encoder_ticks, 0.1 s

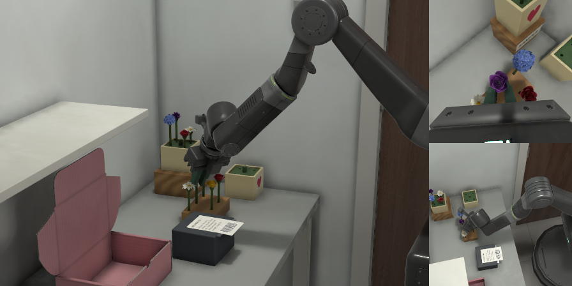R joints -1 60 76 -44 22 70, 758 -86 98, 46 -24 -85, -50 -86 -3, 14. Torso joints 452. Camera -74 1463 757, 43 -85 -30, -89 -45 -1
2031,2726,2918,1547,2293,2848,14,452

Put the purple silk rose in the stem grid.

2031,2726,2917,1551,2295,2845,0,452
